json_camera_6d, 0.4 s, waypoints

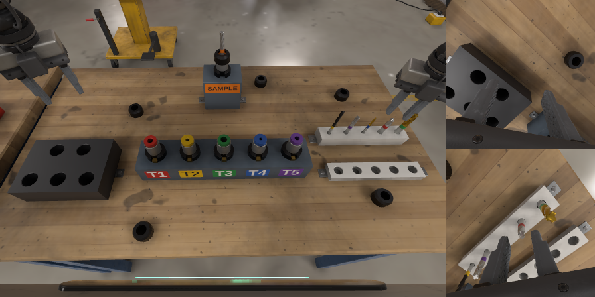R 438 -91 543, 0 54 84, 88 41 -26, 28. L -364 -126 494, 0 54 84, 87 -42 27, 58. Base. Head 0 57. Camera 519, 0 -54 -84
{"right": {"position": [0.438, -0.091, 0.543], "rotation": [0.482, -0.737, 0.473, 0.876, 0.407, -0.259], "gripper": 0.028}, "left": {"position": [-0.364, -0.126, 0.494], "rotation": [-0.498, -0.730, 0.469, 0.867, -0.418, 0.270], "gripper": 0.058}, "base": [0.000, 0.000, 0.000], "head": [-0.002, 0.999]}

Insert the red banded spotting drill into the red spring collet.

{"right": {"position": [0.438, -0.064, 0.585], "rotation": [0.482, -0.737, 0.474, 0.876, 0.407, -0.259], "gripper": 0.028}, "left": {"position": [-0.364, -0.126, 0.494], "rotation": [-0.498, -0.730, 0.469, 0.867, -0.418, 0.270], "gripper": 0.058}, "base": [0.000, 0.000, 0.000], "head": [-0.001, 0.997]}
